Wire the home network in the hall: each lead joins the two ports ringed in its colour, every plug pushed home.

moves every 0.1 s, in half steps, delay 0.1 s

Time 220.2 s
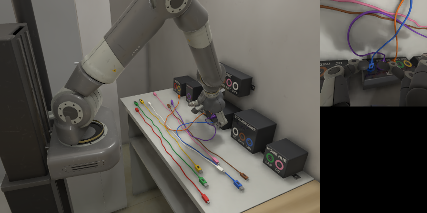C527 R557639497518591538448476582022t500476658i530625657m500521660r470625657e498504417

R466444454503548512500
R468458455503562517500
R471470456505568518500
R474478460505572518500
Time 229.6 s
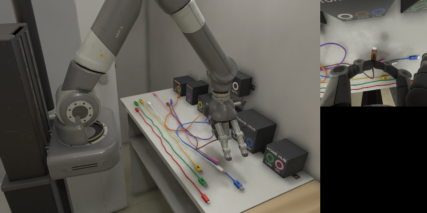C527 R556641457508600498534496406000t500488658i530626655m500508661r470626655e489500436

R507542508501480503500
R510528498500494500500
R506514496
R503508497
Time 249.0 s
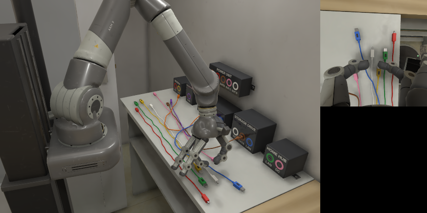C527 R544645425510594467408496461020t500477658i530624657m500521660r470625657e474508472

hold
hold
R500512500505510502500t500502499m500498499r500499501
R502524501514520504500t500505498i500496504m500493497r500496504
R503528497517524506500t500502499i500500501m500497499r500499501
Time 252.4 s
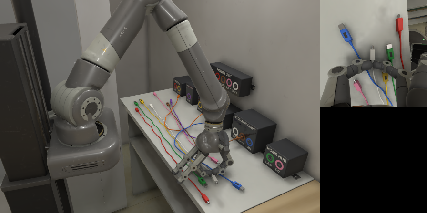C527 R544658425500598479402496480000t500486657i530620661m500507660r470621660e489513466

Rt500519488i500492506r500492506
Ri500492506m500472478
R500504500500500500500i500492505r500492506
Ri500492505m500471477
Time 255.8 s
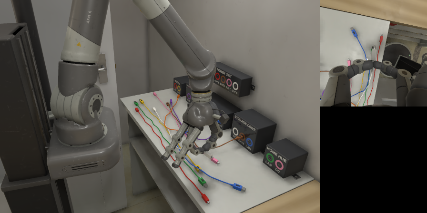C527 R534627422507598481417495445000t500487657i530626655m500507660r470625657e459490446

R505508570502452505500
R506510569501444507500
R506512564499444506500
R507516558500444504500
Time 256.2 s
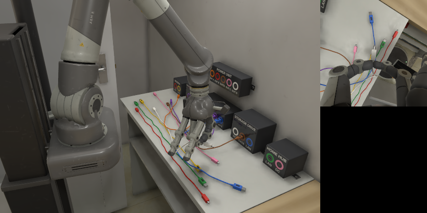C527 R535629437509598484442492419000t500487657i530626655m500507660r470625657e460491448

R509518552500442504500
R513520550499442506500
R515524549498444505500
R519528546498444505500
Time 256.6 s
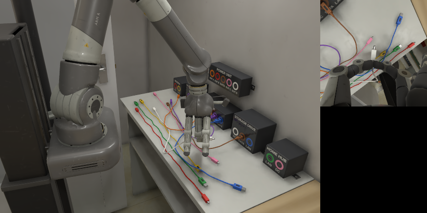C527 R538634449511598487483489402000t500487657i530626655m500507660r470625657e465493451

R521532545498444505500
R528538545497444503500
R534540546497446503500
R544536544497454501500
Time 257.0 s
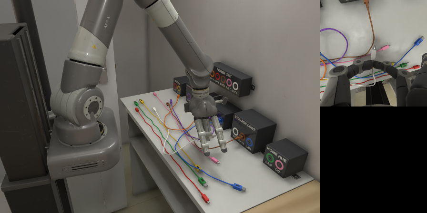C527 R543642460513598489527485405000t500487657i530626655m500507660r470625657e474499456

R549530537498464499500
R540520527500480500500
R528510517
R516504507
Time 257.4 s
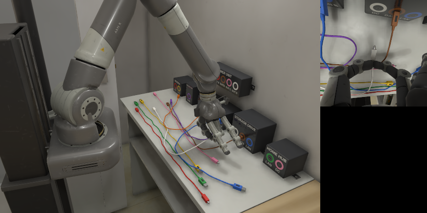C527 R553648467515598490548484414000t500487658i530626655m500507660r470625657e481504460

R509502504
hold
hold
hold
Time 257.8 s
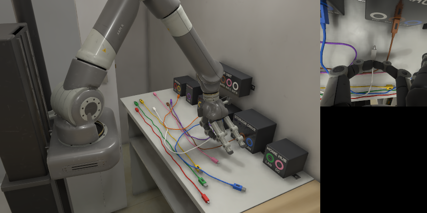C527 R555648468515598491547485413000t500487658i530626655m500507660r470625657e482505460

R518500508
R538498517501502498500
R547500523501504498500
R547500523501504498500
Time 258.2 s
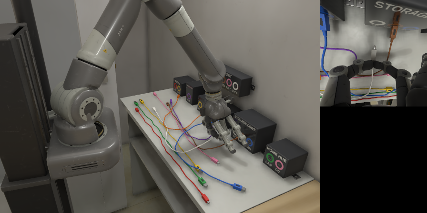C527 R560648471515598491546484413000t500487658i530626655m500507660r470625657e485507462

R538498517
R527498512501500498500
R518500508
R513500506
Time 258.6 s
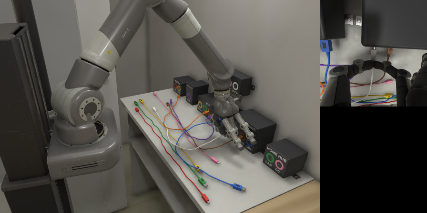C527 R568648474516598491545484412000t500487658i530626655m500507660r470625657e488511464

R509500504
R511498505501502498500
R515498505501504498500
R515498505500504500500
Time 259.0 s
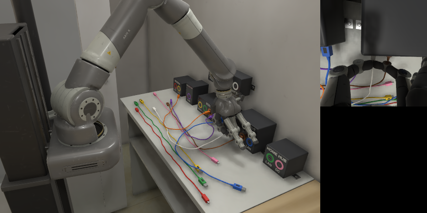C527 R569648475516598491544484412000t500487658i530626655m500507660r470625657e489512465

R512496503
hold
hold
R511496505
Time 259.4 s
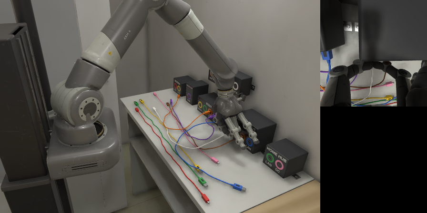C527 R570648475515598490543484411000t500487658i530626655m500507660r470625657e490512465

R515496507
R517496506
R517496506
R519496506
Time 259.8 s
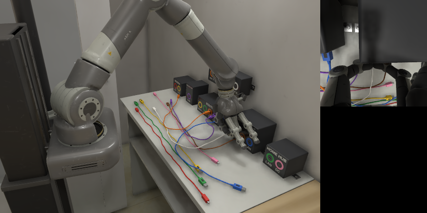C527 R571648476515598490543485411000t500487658i530626655m500507660r470625657e490513465

Rm500474481
Ri500499502
Ri500497503
R515496505t500500499i500498502m500494495r500499500
R508496501t500491501i500498502m500514499
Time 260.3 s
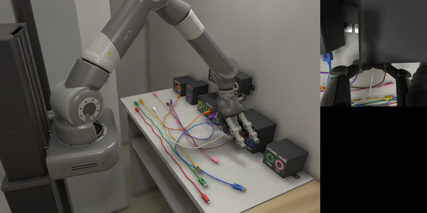C527 R571648476515598490542484411000t500487658i530625657m500507661r470625657e490513465

R499498497t500490501i500497502m500516499r500501499
R495498498t500491500r500505496
Rt500497500i500502498m500504501r500505496
Rt500501499i500504496m500498500
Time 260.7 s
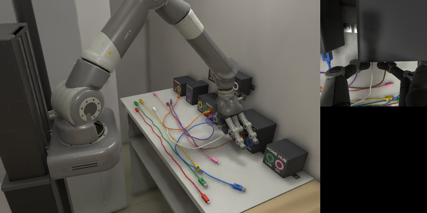C527 R571647475516598491542484411021t500477658i530621660m500522660r470624658e489512465

Rm500497500
R498498499t500501500
R487482494
R474466490500498500500
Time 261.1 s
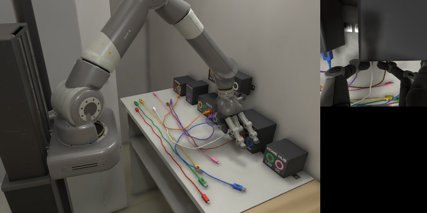C527 R570647475516598490543484411017t500479658i530624657m500519660r470624658e488511464

R447460487498488499500
R423466487497476501500
R410478490497456503500
R408488489496436505500
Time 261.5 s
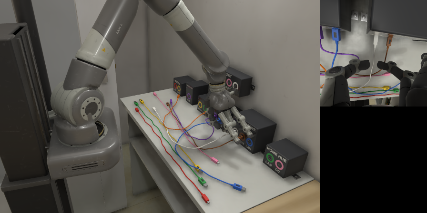C527 R557639473517598492555484418017t500479658i530624656m500519660r470623658e476500457

R414494492493428506500
R419496494493426506500
R426498495494426504500
R431498493494428504500
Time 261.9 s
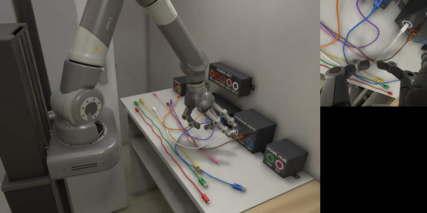C527 R538638471518598497590483461017t500479658i530624656m500519660r470623658e468492445

R434498496494428504500
R436498500495428502500
R439498503495428502500
R442498511495428502500
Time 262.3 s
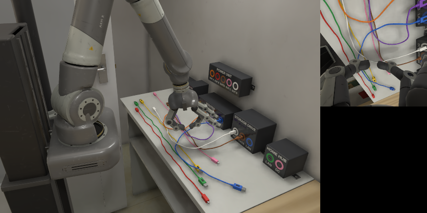C527 R523637471517598503597483517017t500479658i530624656m500519660r470623658e462489437

R446498522496428500500
R452498529496428500500
R456500535496428500500
R463500543497428501500
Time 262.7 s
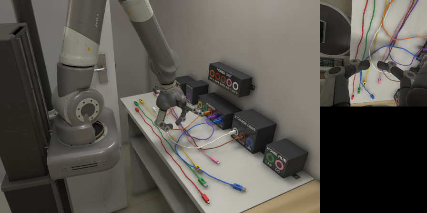C527 R512637476515599508573484567017t500479658i530624656m500519660r470623658e459487434

R470500548498426499500
R473500549497426497500
R475500550497428497500
R477500551499428497500
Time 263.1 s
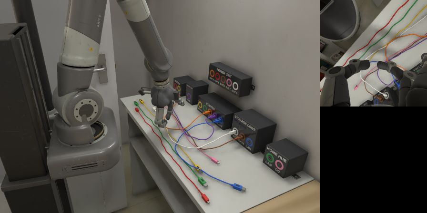C527 R504637487511599512524485596017t500479658i530624656m500519660r470623658e461488435

R477500551499428497500
R477500551499426497500
R474502552500426496500
R476500553500426496500
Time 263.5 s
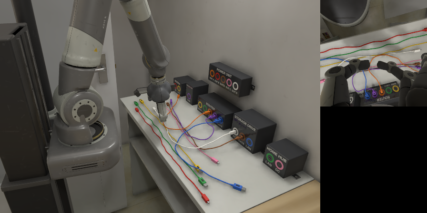C527 R499637498506599515468487594017t500479658i530624656m500519660r470623658e466490437

R474500552500428496500
R475500555502428496500
R474500558502428495500
R475502559504428495500
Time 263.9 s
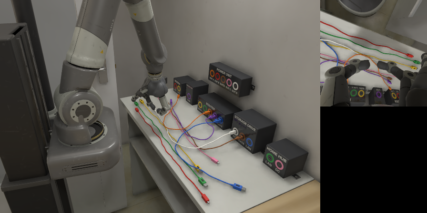C527 R493637510500599517422489562017t500479658i530624656m500519660r470623658e472493441

R476504564504426495500
R482506569504426495500
R490514575504428495500
R500522579504430495500
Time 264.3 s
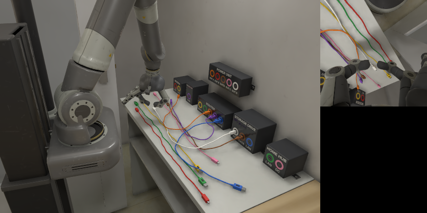C527 R488638525494598518401492509017t500479658i530624656m500519660r470623658e484500447

R513526574504438495500
R520526564503452497500
R520522544503472497500
R514514528503486499500
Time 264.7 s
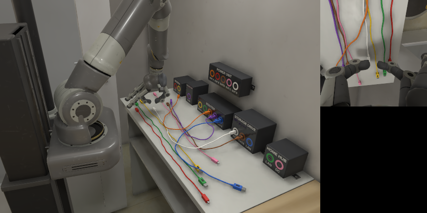C527 R491644541489598516406495467017t500479658i530624656m500519660r470623658e496511456

R508506517
R503504508
R501502503503500499500
R500500500
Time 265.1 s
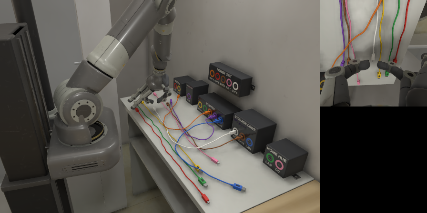C527 R493646544489598516407495463017t500479658i530624656m500519660r470623658e497513458

hold
hold
R501518494500502500500
R501538487500504500500
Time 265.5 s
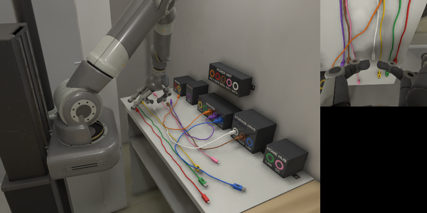C527 R493646544489598517407496463017t500479658i530624656m500519660r470623658e497514458

R504546486
R504544486
R502534490
R500522496
